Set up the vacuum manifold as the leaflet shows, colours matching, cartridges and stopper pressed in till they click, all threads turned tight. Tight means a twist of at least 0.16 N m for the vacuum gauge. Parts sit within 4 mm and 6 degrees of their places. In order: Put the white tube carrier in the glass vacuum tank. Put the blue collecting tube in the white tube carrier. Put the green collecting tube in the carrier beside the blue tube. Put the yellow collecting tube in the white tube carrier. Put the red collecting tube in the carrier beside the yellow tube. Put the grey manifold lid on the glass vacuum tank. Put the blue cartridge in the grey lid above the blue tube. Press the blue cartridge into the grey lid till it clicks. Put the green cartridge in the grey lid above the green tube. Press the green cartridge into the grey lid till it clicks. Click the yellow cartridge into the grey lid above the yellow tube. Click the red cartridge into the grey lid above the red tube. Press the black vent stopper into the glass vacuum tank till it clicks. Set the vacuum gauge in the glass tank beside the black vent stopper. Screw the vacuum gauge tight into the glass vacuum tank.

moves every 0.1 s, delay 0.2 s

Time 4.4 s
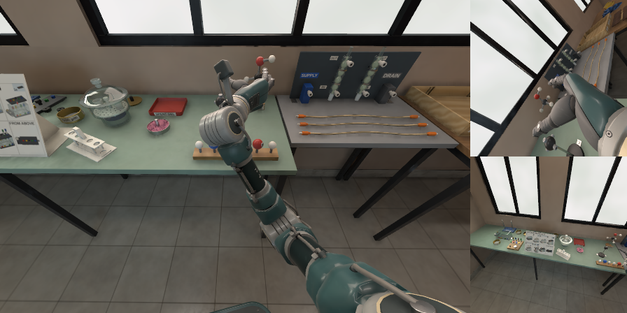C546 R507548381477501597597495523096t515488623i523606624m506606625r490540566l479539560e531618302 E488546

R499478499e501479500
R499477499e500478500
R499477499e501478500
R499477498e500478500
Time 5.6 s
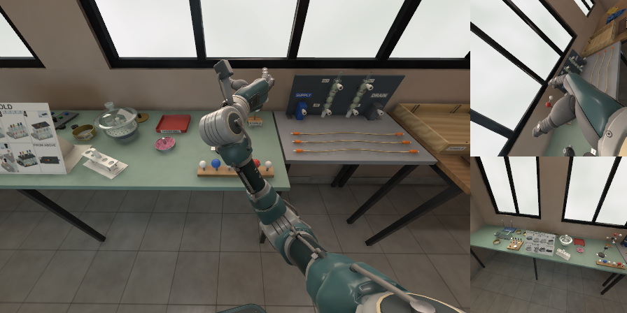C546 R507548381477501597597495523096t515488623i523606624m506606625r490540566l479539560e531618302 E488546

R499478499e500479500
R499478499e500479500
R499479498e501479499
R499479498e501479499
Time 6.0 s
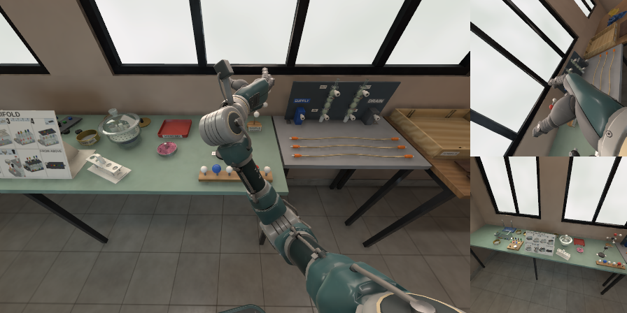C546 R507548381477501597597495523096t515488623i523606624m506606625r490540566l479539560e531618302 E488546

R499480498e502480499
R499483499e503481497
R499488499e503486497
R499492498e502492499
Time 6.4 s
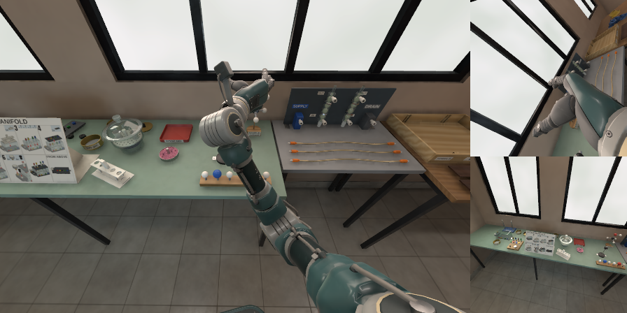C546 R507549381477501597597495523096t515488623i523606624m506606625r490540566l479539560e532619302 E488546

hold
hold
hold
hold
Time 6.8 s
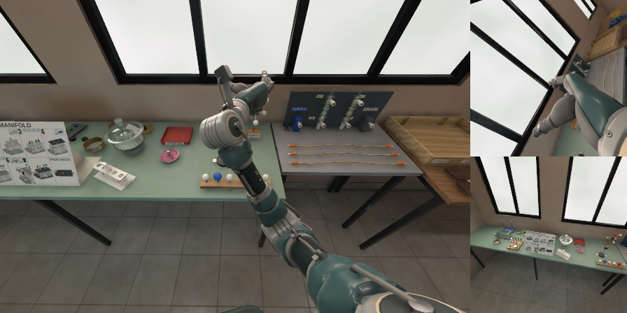C546 R507550381477501597597495523096t515488623i523606624m506606625r490540566l479539560e532619301 E488546

B500501500
B501505499
B503511498
B505517497
B507523497
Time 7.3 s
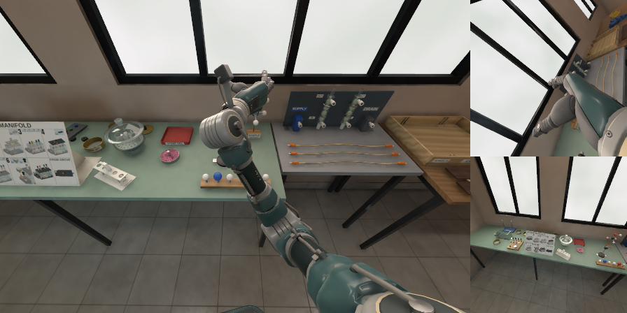C546 R506549381477501597597495523096t515488623i523606624m506606625r490540566l479539560e531619301 E488546

B508528496
B509534495
B511539493
B512544493
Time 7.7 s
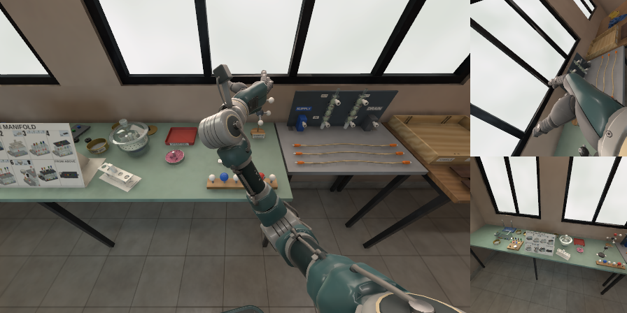C546 R506549381477501597597495523096t515488623i523606624m506606625r490540566l479539560e531619301 E488546

B514548492
B515552492
B516556491
B517560490
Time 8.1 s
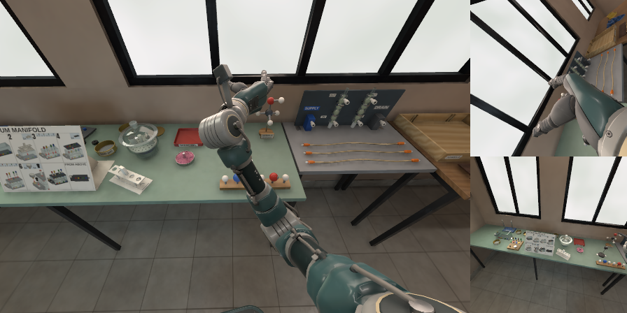C546 R506549381477501597597495523096t515488623i523606624m506606625r490540566l479539560e532619302 E488546

B518563489
B519566489
B520569489
B520571489
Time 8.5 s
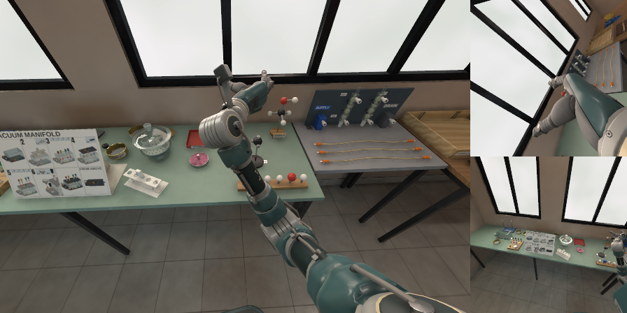C546 R506549381477501597597495523096t515488623i523606624m506606625r490540566l479539560e532619301 E488546

B521573488
B521574488
B522575488
B522575488
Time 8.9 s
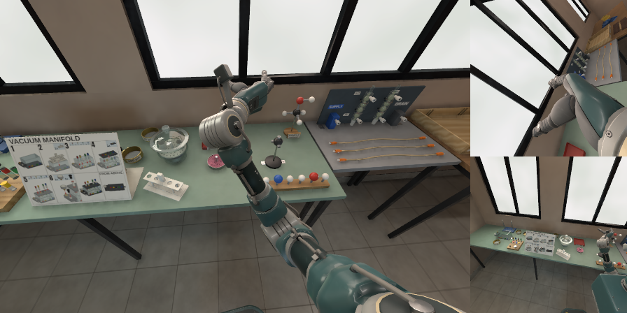C546 R506549381477501597597495523096t515488623i523606624m506606625r490540566l479539560e532619301 E488546

B522575488
B521574488
B521573488
B520572488
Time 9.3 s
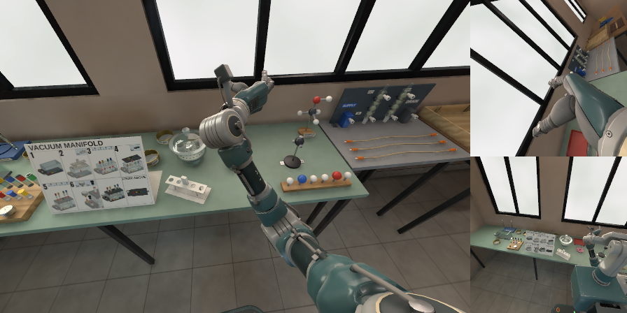C546 R507549381477501597597495523096t515488623i523606624m506606625r490540566l479539560e532619301 E488546

B520570488
B519568489
B519565490
B518561490
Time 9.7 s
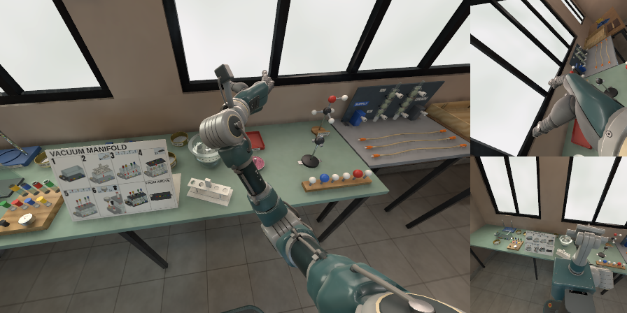C546 R507549381477501597597495523096t515488623i523606624m506606625r490540566l479539560e532619301 E488546

B517557491
B515554491
B514550492
B512546492
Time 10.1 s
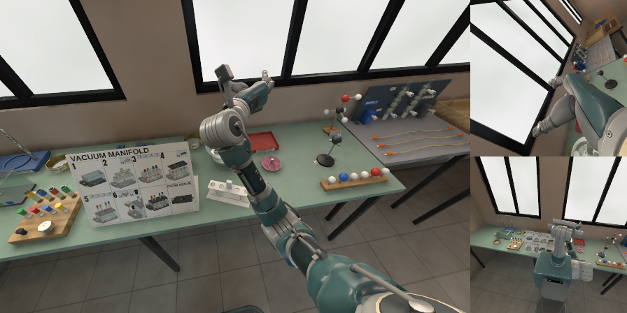C546 R507549381477501597597495523096t515488623i523606624m506606625r490540566l479539560e532619301 E488546

B511540493
B510535494
B509530495
B507525496
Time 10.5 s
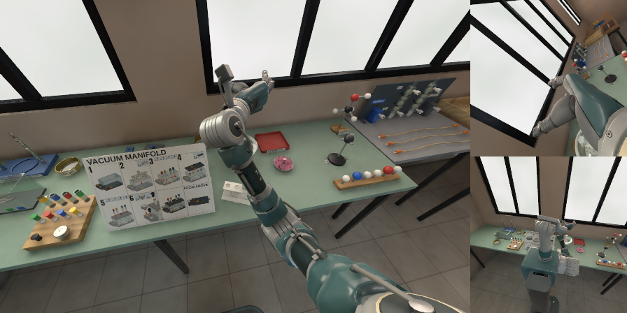C546 R507549381477501597597495523096t515488623i523606624m506606625r490540566l479539560e533619301 E488546

B505519497
B504513498
B502507499
hold
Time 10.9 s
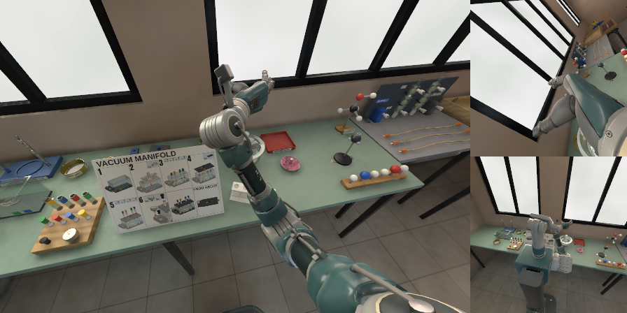C546 R507549381477501597597495523096t515488623i523606624m506606625r490540566l479539560e533619301 E488546

hold
hold
hold
hold
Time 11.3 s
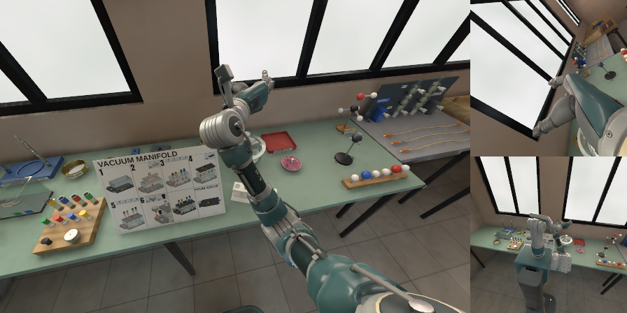C546 R507549381477501597597495523096t515488623i523606624m506606625r490540566l479539560e532619301 E488546

R504511497494495493500t500502501i501495501m500498500e526500502
R511524495487490486500t500507501i501489501m500492500e546501500
R517536492482487480500t500511501i500486501m500488500e547507490
R515542490479485478500t500512501i500488500m500488500
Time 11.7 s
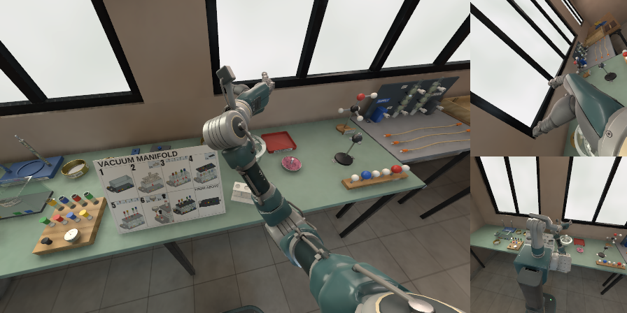C546 R509554380471512595595489530096t515490624i524600625m506604625r490540566l479539560e542619301 E488546

R509547488478483477500t500512500i500489500m500488500
R504550486477483476500t500512500i500489500m500488500
R502555484477483476500t500512500i500488500m500488500e539499485
R502557482478484476500t500512500i500488500m500488500e539497486
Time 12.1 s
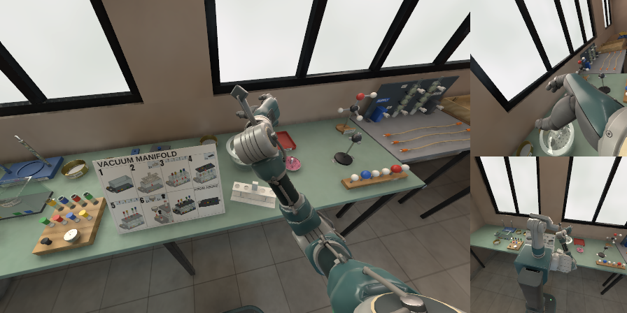C546 R512575376462550578579473556066t515505624i524584626m506588625r490540566l479539560e557622295 E488546

R506559480479485474500t500511500i500488500m500488500e538495485
R510560480479486473500t500510500i500495500m500488500e535494486
R513560484478486475500t500509500i500495500m500495500e530491490
R512560489476486477500t500503500m500496500e526488496
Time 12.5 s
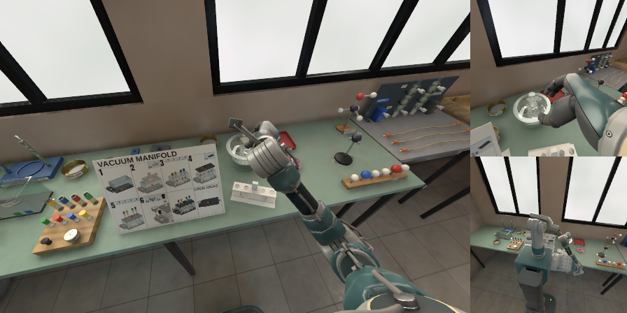C546 R515601368472582550553470579038t515519624i524571626m506573625r490540566l479539560e572620289 E488546

R510560493474485480500t500503500e521485503
R508556495474485483500t500503499i500497499m500497499e513487506
R506545495479488488500t501511497i499495498m500494498r500501498l500500498e505493506
R503530496486492492500t500501500i500501500m500499500r500501500l500500499e501497504
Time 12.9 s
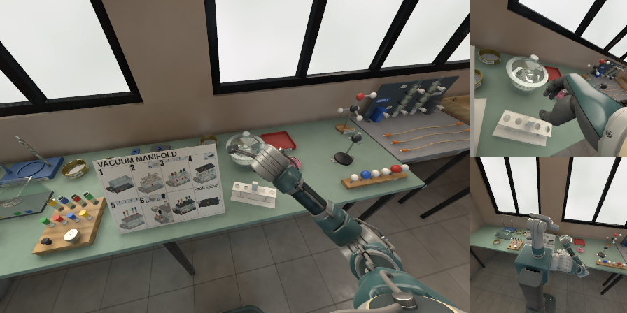C546 R520626364493599514528489595029t515524624i524568625m506569625r490540566l479539560e580615289 E488546

R501515497493496496500i500502501m500501501
Rr500500501l500500501
hold
R499499499500500500500
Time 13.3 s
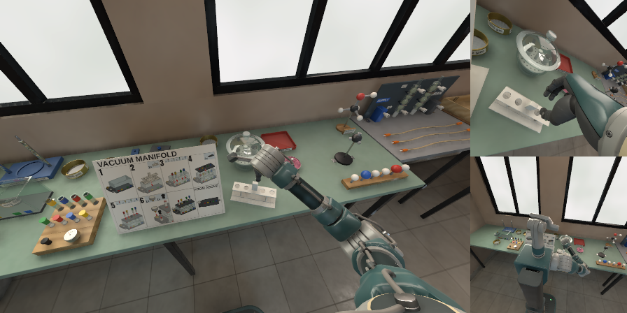C546 R522635362500600500520500598027t515525624i524568626m506568625r490541566l478539559e580615290 E488546

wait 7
R498499498
hold
hold
hold
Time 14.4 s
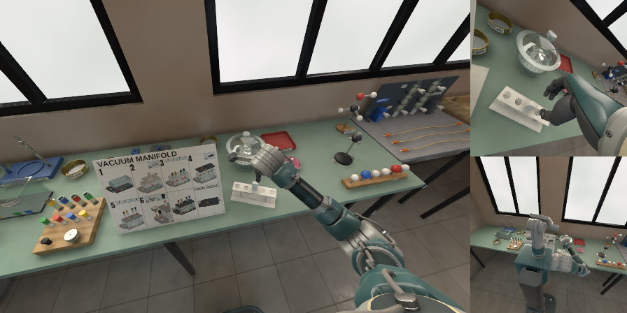C546 R522634362500600500520500598028t515525624i524568626m506568625r490541566l478539560e580615290 E488546

R498508499
R496517500500501499500t500501500
R494524500
R494524500t500503500i500497500m500497500
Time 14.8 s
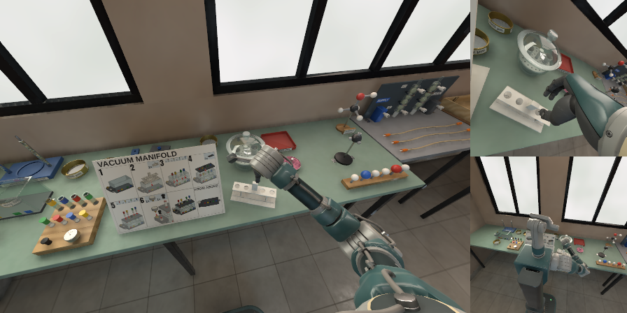C546 R521638362500600500521500598028t515525624i524568626m506568625r490541566l478539560e579616289 E488546

R496523499t500505499i500497499m500498499
R499520499t500502500i500497500m500498500
R500517499t500501500m500499500
R499514499t500505499i500497499m500497499r500500498l501500499
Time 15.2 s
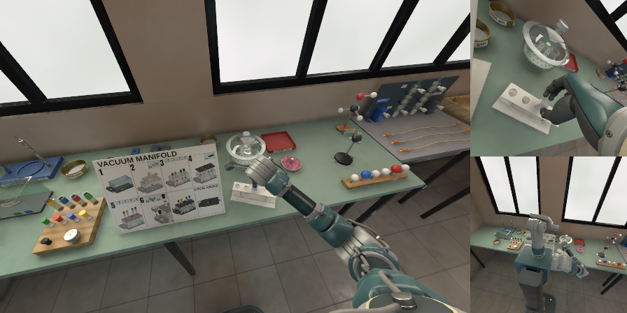C546 R520647363500600500521500598021t515529624i524565625m506566625r490541566l478539560e578618287 E488546

R499509499t500503500i500496500m500496500r500499500l501500500
Rt500503500i500495500m500495500
Rt500502501r500500501
Rt500503500i500495500m500495500
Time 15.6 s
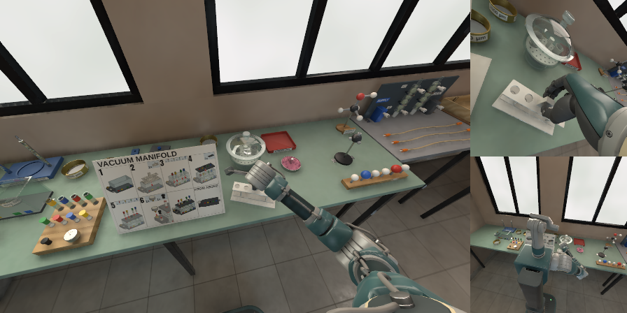C546 R520651363500600500521500598015t515532624i524562625m506562625r490540566l479539559e578619285 E488546

Rt500504500i500495500m500495500
Rt499500500i500499500m500498500
Rt500507498i499497499m500498499r500500499l500500499
Rt501514495i499495497m500496497r500500497l500500498
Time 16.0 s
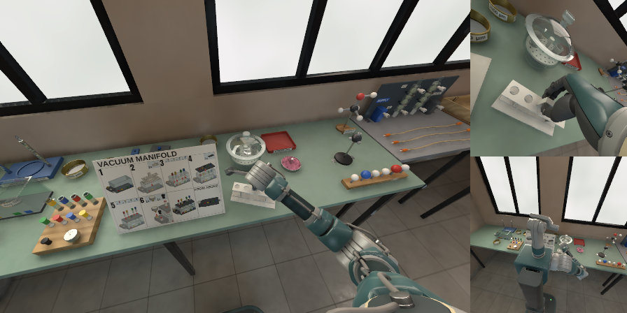C546 R520651363500600500521500598011t515532625i524559626m506559626r490540566l479539560e578619285 E488546

Rt502519493i499492496m500493496l500500497
R499500499t502517494i499492497r500500497
R499497499r500500497l501501497
R499485499m499492497
R499469499i498491497r500500497l501501498
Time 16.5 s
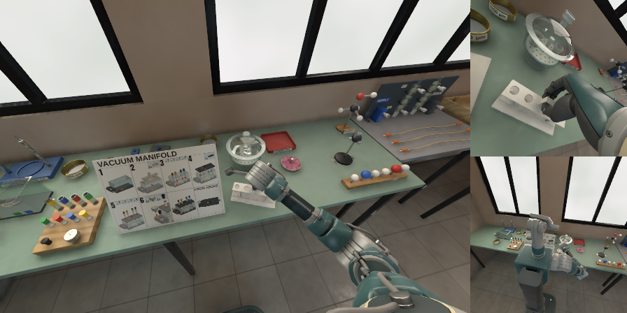C546 R520651363500600500521500598009t515535624i524559625m507559625r491540562l479539556e578619285 E488546

R499455499r500500497l500500498e501488516
R498446499e499485521
R497441499r499501497l500500498e496484524
R496439498500499500500
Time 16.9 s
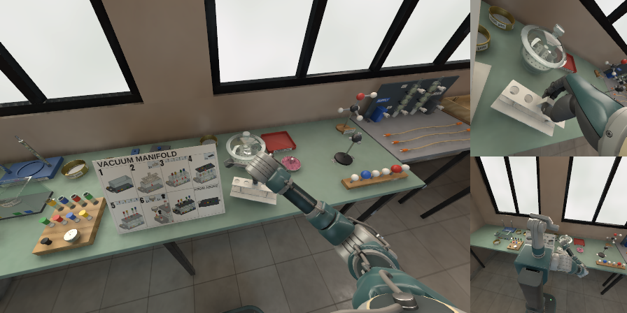C546 R520636362500600500521500598009t515535624i524559625m506559625r491540559l479540553e578616291 E488546

R495439496500498500500
R494439495500497500500r500501499l500501499
R492439494500497500500e496468533
R489440493500496500500e513444537
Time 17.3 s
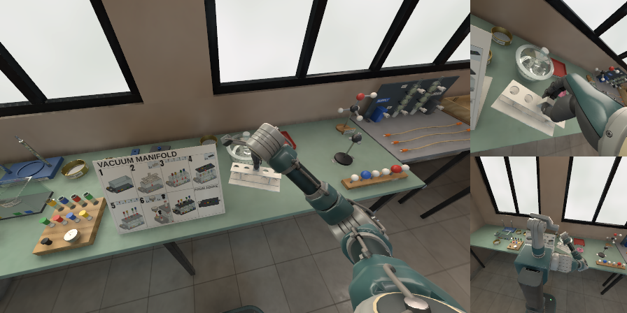C546 R518611361500600500519500598009t515535624i524559625m506559625r490541557l479540552e574609301 E488546

R486443489499494500500r500501499l500501499e522431534
R482449483499492500500e516432527
R472464475499488500500e507448519
R463480469500484501500e499460514
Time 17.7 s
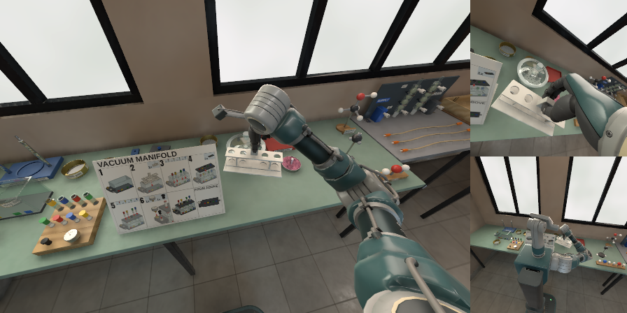C546 R513589357501600500511500599009t515535624i524559625m506559625r490542556l478542551e578584315 E488546

R457492466499481501500e497469511
R456498465499480501500e495471510
R457508466499481501500e492477509
R462519468500483501500e489493506
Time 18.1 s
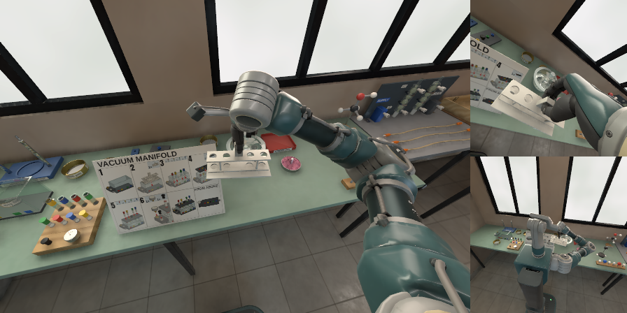C546 R497584344501600500486500599009t515535624i524559625m506559625r490542556l478542551e576570321 E488546

R474525478500488501500e493507502
R486525488499493501500
R495516496
R498505498500500500500
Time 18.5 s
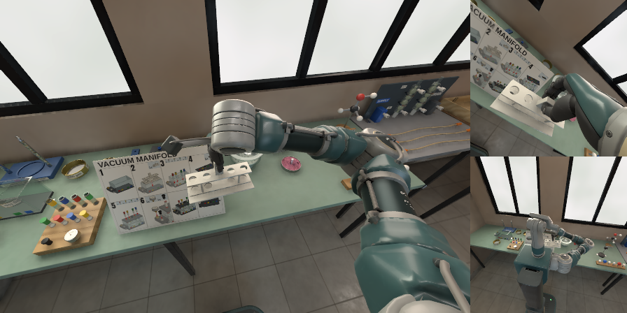C546 R487592335500600500468500595009t515535624i524559625m506559625r490542556l478542551e573569323 E488546

hold
hold
R499499499
B500502500
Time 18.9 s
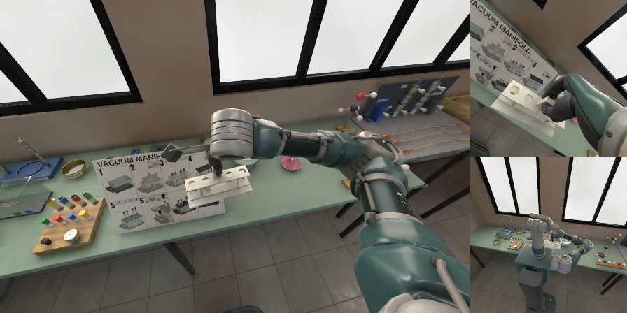C546 R486594335500600500468500595009t515535624i524559625m506559625r490542556l478542551e573570323 E488546

B500507500
B500513499
B501519499
B501525499
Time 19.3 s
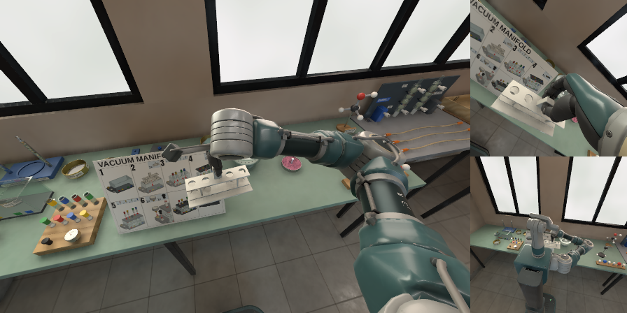C546 R486594335500600500468500595009t515535624i524559625m506559625r490542556l478542551e572570322 E488546

B501530499
B501535498
B501539497
B501544497
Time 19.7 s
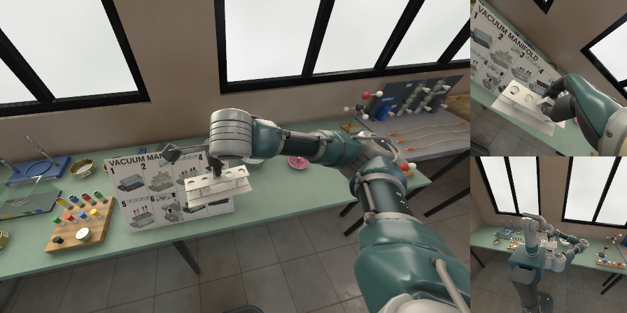C546 R486594335500600500468500595009t515535624i524559625m506559625r490542556l478542551e572570323 E488546

B501548498
B502552498
B502556497
B502561496
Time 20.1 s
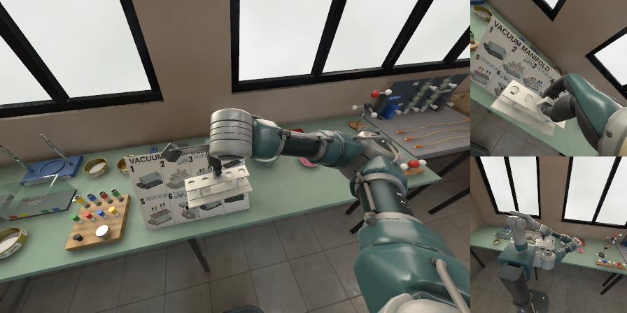C546 R486594335500600500468500595009t515535624i524559625m506559625r490542556l478542551e572570323 E488546

B502564496
B502567497
B502569497
B502572496
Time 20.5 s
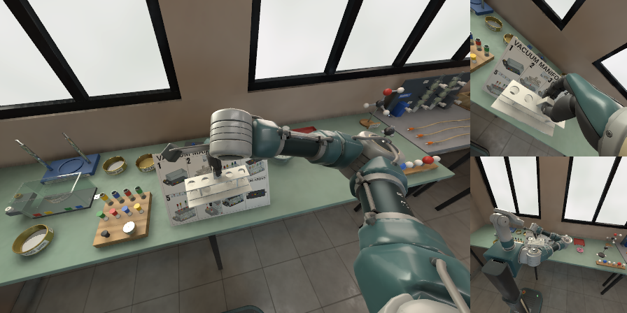C546 R486594335500600500468500595009t515535624i524559625m506559625r490542556l478542551e572570323 E488546

B503574496
B503576496
B503577496
B502578495
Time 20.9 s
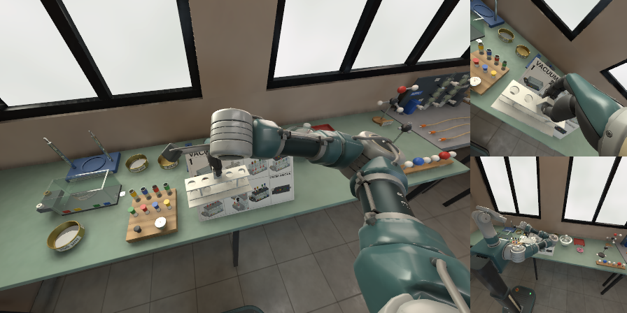C546 R486594335500600500468500595009t515535624i524559625m506559625r490542556l478542551e573570323 E488546

Rm500492496r499501500 B502578496
B502578496
B503577496
B503577496
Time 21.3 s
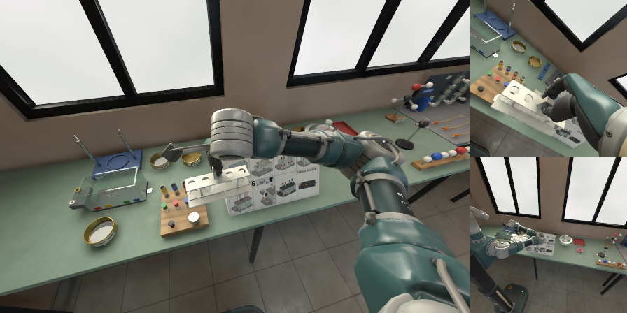C546 R486594335500600500468500595009t515535624i524559625m506559625r490543556l478542551e573570323 E488546

B503576496
B502575496
B502573496
B502570496
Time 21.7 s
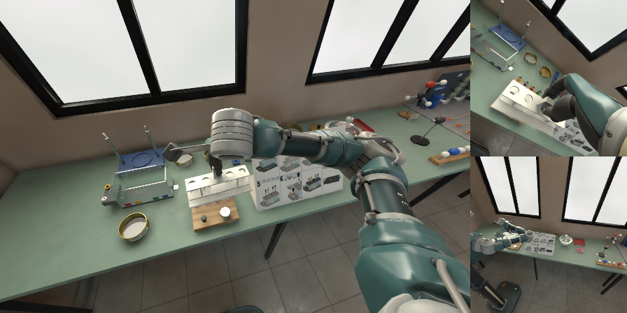C546 R486594335500600500468500595009t515535624i524558625m506559625r489543556l478542551e573570322 E488546

B502567496
B502564496
B502562497
B502558497
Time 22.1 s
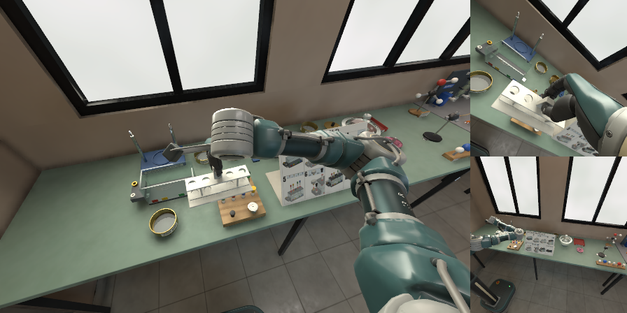C546 R487594335500600500468500595009t515535624i524558625m506559625r489543556l478542551e573570322 E488546

B502554497
B502550497
B501546498
B501541498
